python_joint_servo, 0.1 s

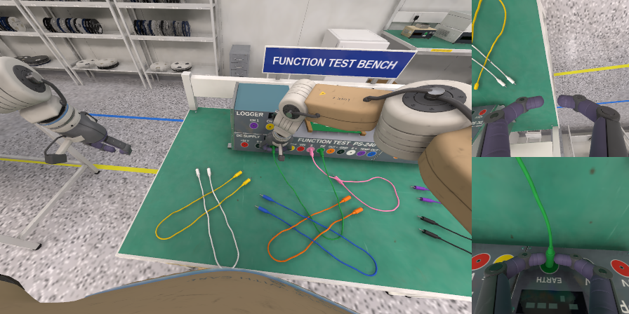R joints 94 -2 -112 56 -62 -3 60, 554 -99 896, 35 1 -94, -2 100 0, 10, tips 0 -14 129, 0 13 130. L joints 142 62 -127 128 -74 9 56, 367 372 1043, 29 -3 -96, 10 99 0, 19, tips 0 18 130, 0 -17 130. Torso joints 519. Base. Camera 97 10 1384, 64 6 -77, 10 -99 0
right.servo_j([1.637, -0.027, -1.963, 0.984, -1.078, -0.055, 1.042])
right.gripper.move(0.010)
right.move_thumb(0.000, -0.014, 0.129)
right.move_index(0.000, 0.013, 0.130)
left.servo_j([2.473, 1.084, -2.225, 2.230, -1.287, 0.149, 0.982])
left.gripper.move(0.019)
left.move_thumb(0.000, 0.018, 0.130)
left.move_index(0.000, -0.017, 0.130)
torso.move(0.519)
base.move(0.000, 0.000, 0.000)

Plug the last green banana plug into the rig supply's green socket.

right.servo_j([1.650, -0.016, -1.951, 1.013, -1.094, -0.060, 1.054])
right.gripper.move(0.017)
right.move_thumb(0.000, -0.018, 0.129)
right.move_index(0.000, 0.016, 0.130)
left.servo_j([2.475, 1.086, -2.224, 2.234, -1.288, 0.149, 0.984])
left.move_index(0.000, -0.017, 0.131)
